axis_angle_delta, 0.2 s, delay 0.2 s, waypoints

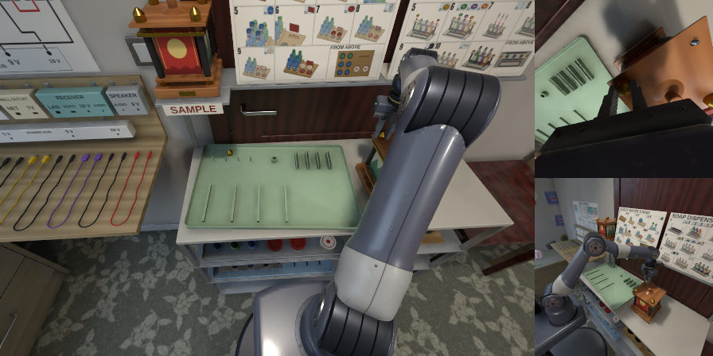R 571 -255 194, 0 0 -100, -29 -96 0, 24. Base. Camera 17 148 691, 62 -3 -78, -6 -100 0

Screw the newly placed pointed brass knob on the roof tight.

position: 0.0 0.0 0.0; rotation: 0.01 0.00 -1.00 49.3; gripper: 1.8
base: 0.0 -0.1 0.0
